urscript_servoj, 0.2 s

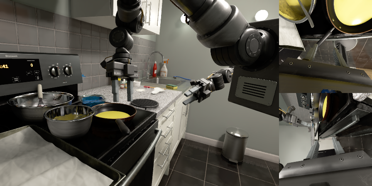R joints 80 5 -106 116 -7 -17 -33, 314 215 107, -15 93 -35, 41 -26 -87, 44. L joints -5 125 -14 127 -68 26 -31, 245 539 139, -29 1 -96, 40 -91 -13, 52. Torso joints 765. Camera -287 688 291, 91 -36 -23, -35 -93 6
servoj([1.3887, 0.0898, -1.8456, 2.0291, -0.1136, -0.2916, -0.5835]) # right
rq_move(152) # right
servoj([-0.0937, 2.1828, -0.2482, 2.2199, -1.1828, 0.4550, -0.5384]) # left
rq_move(134) # left
set_torso([0.765])

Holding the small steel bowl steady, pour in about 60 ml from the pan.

servoj([1.1731, 0.0887, -1.8352, 1.9437, 0.0296, -0.2323, -0.4915]) # right
servoj([-0.0721, 2.1592, -0.3367, 2.2466, -1.1859, 0.3968, -0.9045]) # left
